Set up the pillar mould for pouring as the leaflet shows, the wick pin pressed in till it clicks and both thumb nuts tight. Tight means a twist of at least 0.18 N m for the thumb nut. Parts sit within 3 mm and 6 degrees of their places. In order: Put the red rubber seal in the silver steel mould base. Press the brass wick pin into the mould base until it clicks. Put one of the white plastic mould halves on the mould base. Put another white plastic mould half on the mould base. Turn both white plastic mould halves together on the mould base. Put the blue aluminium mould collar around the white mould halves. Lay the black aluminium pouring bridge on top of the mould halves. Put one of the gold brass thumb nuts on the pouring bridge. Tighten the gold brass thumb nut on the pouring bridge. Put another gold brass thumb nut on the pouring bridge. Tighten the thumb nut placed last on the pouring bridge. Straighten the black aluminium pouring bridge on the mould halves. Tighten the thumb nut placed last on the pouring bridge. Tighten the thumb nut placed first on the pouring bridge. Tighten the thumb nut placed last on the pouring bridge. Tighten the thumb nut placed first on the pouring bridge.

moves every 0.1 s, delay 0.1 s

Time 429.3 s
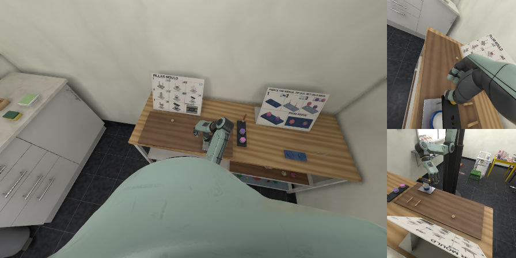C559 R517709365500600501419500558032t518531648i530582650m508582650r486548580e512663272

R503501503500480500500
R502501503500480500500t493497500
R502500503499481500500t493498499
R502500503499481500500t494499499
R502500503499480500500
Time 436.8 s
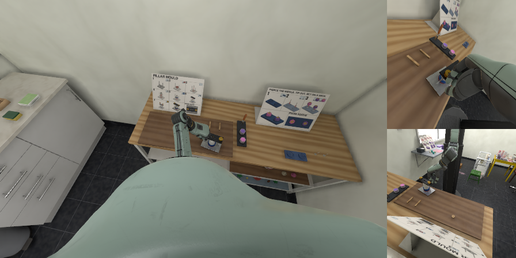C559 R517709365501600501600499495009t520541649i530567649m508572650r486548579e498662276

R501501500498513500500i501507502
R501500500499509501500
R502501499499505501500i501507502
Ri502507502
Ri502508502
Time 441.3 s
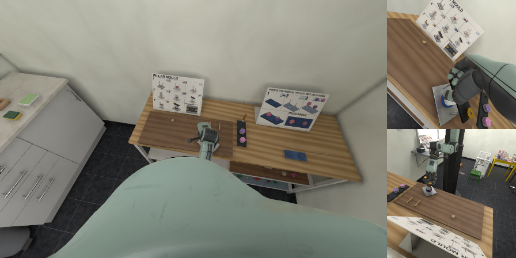C559 R517708365501600501489499599031t520530649i531584650m509577648r486548579e503666253

R503505504499480500500
R503502502499480500500
R501502500498480500500m499505501
R500502500498480500500m499498499
R500499502500481500500m499488497
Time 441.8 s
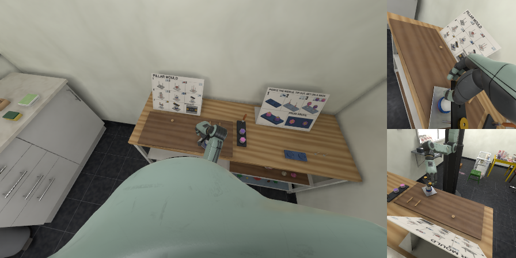C559 R517710364501600500454500589041t520530649i530583650m509597653r486548579e506665260

R501499501500481501500m500487497
R501500500499481501500
R501500500499481500500
R501500500500481500500m500497499
R501500500500481500500m500497499
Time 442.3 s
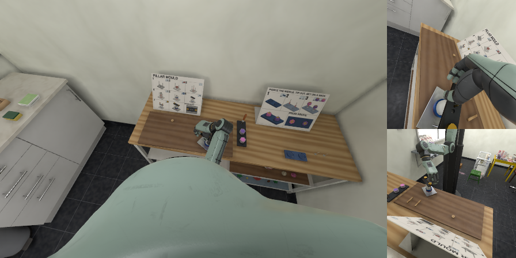C559 R517710365501600500425501566034t520530649i530583650m508584650r486548579e511663269

R501499500500481500500
R500499501499481500500m500500501
R500500501499481500500m500501500
R499501501499482500500
R499500500500482500500
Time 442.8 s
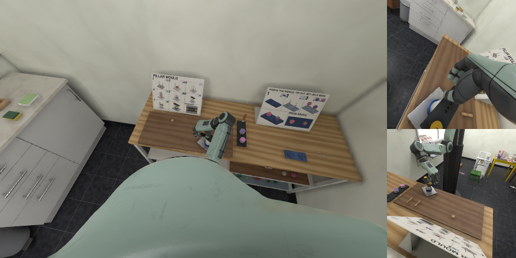C559 R517709365501600501406501534033t520530649i530583650m508582650r486548579e515660280

R500500500500481500500
R500500500499481500500
R500500500499482500500t499500500
R500500501500484500500
R500500501500488501500
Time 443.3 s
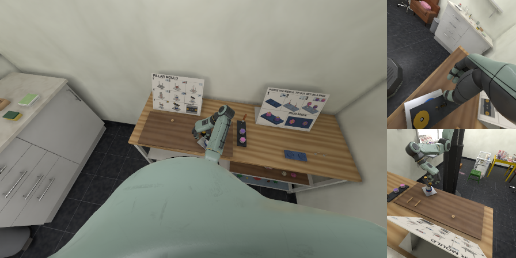C559 R517709365501600500400501499033t520530649i530583650m508583649r486548579e517656290

R500500500499492500500
R500500500500495500500
R500500500500498500500
R500500500
hold
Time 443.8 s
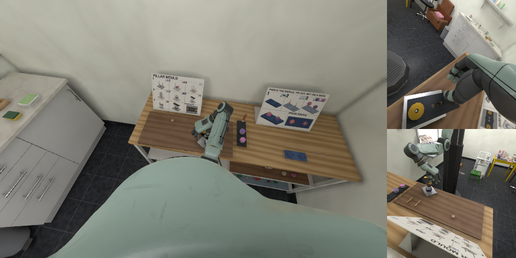C559 R517709365501600500401501484033t519530649i530583650m508583649r486548579e518654294

hold
R500499500
R500498500500501500500
R500495501500502500500
R499493501500503500500
R499492501500504500500
R499490500500506500500
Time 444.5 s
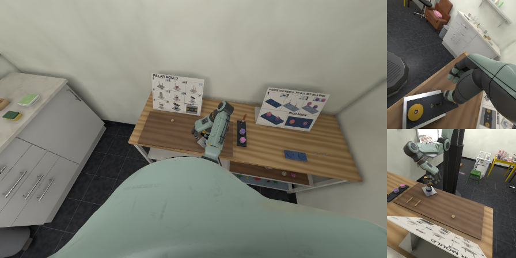C559 R517707365501600500401501487033t519530649i530583650m508583649r486548579e518654293

R500488501500508500500
R500488503500510500500
R500489504500513500500
R500490503500514500500
R500494502500510501500
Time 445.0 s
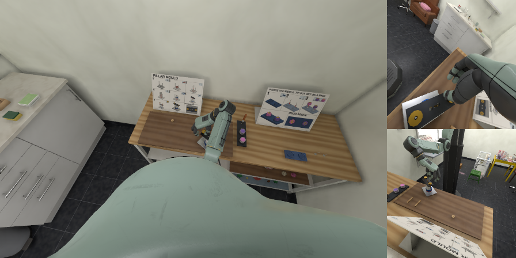C559 R517701366501600500400501505033t519530649i530583650m508583649r486548579e518655290

hold
R500500500500501500500
hold
Rt500499500i500501500m500501500
R500500499500502500500t500495500i500504500m500504500
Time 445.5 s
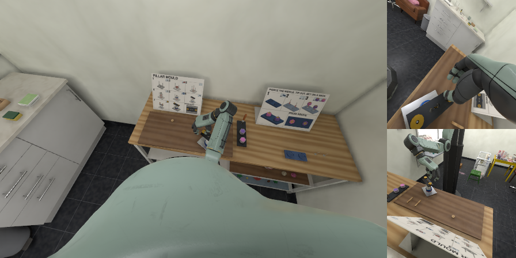C559 R517700367500600500401500514033t519530649i530583650m508583649r486548579e518656289

R502500499500506500500t500492500i500508500m500508500
R503500500500510500500t500490500i500510500m500510500
R503500500500514500500t500489500i500511500m500511500
R504500500501516500500t500489500i500510500m500511500
R504500499501517500500t500491500i500508500
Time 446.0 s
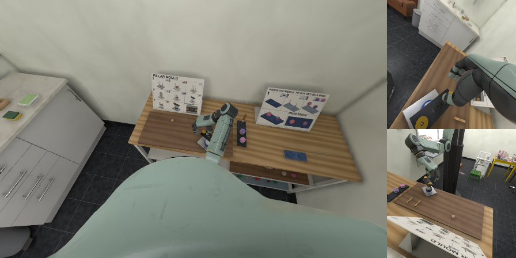C559 R518700367500600500404500528056t519519649i531594650m508594650r486548579e517658285

R504500499500518500500
R504500499500518500500
R504500499500518500500
R504501499500518499500
R503501499501518499500
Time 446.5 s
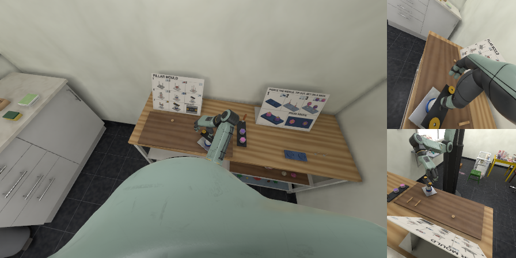C559 R520700367500600500419500559072t519511649i531602650m508601649r486548579e514661276

R503500499501517500500
R504500499500517500500
R504500500500518500500
R504500500501518500500
R504500499500518499500
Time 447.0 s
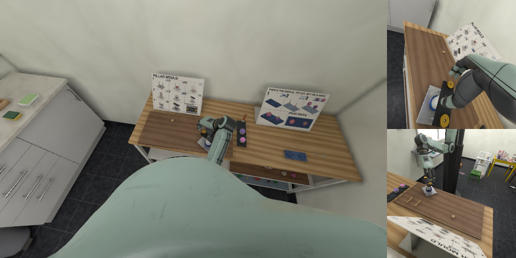C559 R523700366500600500444500583072t519510649i531602650m508601649r486548579e510664268

R504499498500518499500
R503500498501518500500
R504500499501518500500
R504500499500517500500
R504500500500517500500
